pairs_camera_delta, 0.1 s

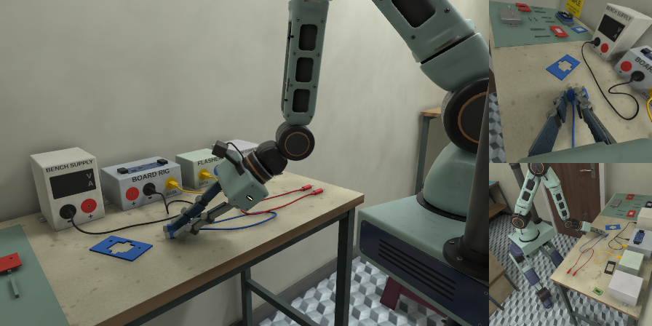R -123 127 687, -77 61 19, -32 -62 71, 18. Camera 340, -4 -96 -28

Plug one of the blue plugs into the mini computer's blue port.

position x=-1 y=+1 z=+1 rotation rx=-1.9 ry=+0.3 rz=-0.6
